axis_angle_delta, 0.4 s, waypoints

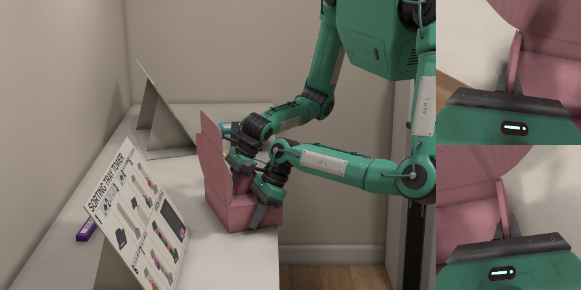R 496 -137 22, 48 -1 -88, 0 -100 0, 9. L 493 88 20, 46 0 -89, 0 -100 0, 9. Base. Camera 1017 1600 812, -26 -90 -34, -96 29 -3

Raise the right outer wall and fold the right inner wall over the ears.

right position: -0.2 0.2 -1.7; rotation: 0.33 -0.77 0.55 0.9; gripper: 0.8
left position: 0.2 -0.1 -0.1; rotation: -0.10 -0.93 0.35 1.2; gripper: 0.0
base: 0.0 0.0 0.0
